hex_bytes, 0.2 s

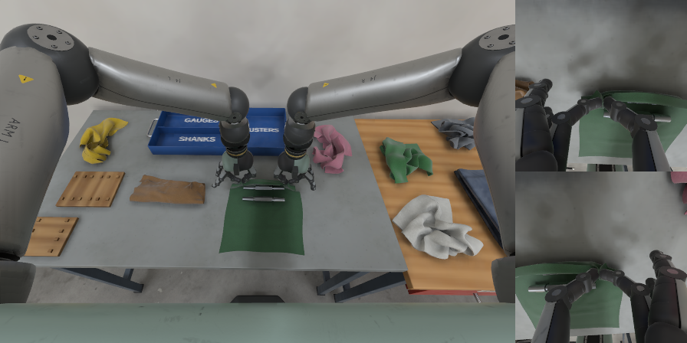R 105 613 397, 1 100 0, 100 -1 -2, 0, tips 0 -12 144, 23 78 145, 0 5 143, -23 77 145. L -58 614 403, 0 100 0, 100 0 -2, 0, tips 0 12 144, 23 -78 145, 0 -5 143, -23 -84 143. Base. Head 0 54. Camera 665, 0 82 58, 100 0 0

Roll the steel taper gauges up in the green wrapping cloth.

75F808803800800800FFF8008008008008008008008008008008008007627FD805800800800FFF800800800800800800800800800800800800800800800800800
